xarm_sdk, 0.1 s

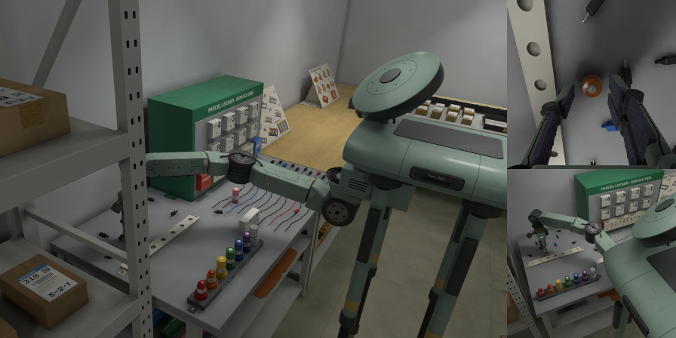R 829 316 50, 0 0 -100, 100 0 0, 45. Base. Camera -9 1142 857, 40 -81 -43, -88 -48 8
arm.set_servo_cartesian([829.1, 315.5, 49.9, 179.9, 0.3, 90.1])
arm.set_gripper_position(319)
base.move(0.0, 0.0, 0.0)

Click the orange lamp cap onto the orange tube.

arm.set_servo_cartesian([829.0, 315.6, 33.9, 179.9, 0.2, 90.0])
arm.set_gripper_position(135)
base.move(0.1, 0.0, 0.0)
